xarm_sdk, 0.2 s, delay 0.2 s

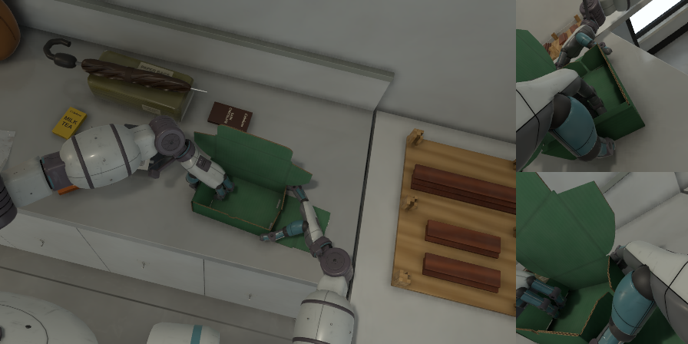R 535 -357 40, 24 89 -38, 97 -26 1, 119, tips 21 -29 143, 30 145 143, 6 142 147. L 578 -166 29, -2 -3 -100, 22 97 -3, 43, tips 22 -25 153, 30 -87 155, 5 -90 154. Base. Camera 31 -229 1342, 43 -5 -90, 7 -99 9
right.set_servo_cartesian([534.8, -356.6, 39.6, 178.3, -67.7, 76.8])
right.set_gripper_position(850)
right.move_thumb(21.3, -28.8, 142.7)
right.move_index(29.7, 144.9, 142.7)
right.move_middle(5.6, 142.4, 147.1)
left.set_servo_cartesian([578.4, -165.8, 29.5, -178.2, -0.5, 167.1])
left.set_gripper_position(309)
left.move_thumb(21.7, -24.8, 153.4)
left.move_index(29.9, -87.1, 154.6)
left.move_middle(5.5, -90.0, 154.0)
base.move(0.0, 0.0, 0.0)

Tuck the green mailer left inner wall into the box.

right.set_servo_cartesian([534.6, -354.4, 38.8, 179.2, -67.7, 76.5])
right.move_thumb(20.5, -15.8, 147.8)
right.move_index(29.8, 136.4, 146.7)
right.move_middle(5.6, 130.9, 150.1)
left.set_servo_cartesian([580.3, -160.2, 50.8, -175.7, -0.3, 166.6])
left.set_gripper_position(0)
left.move_thumb(25.0, -65.4, 141.1)
left.move_index(29.3, -64.3, 148.3)
left.move_middle(6.0, -76.9, 150.9)
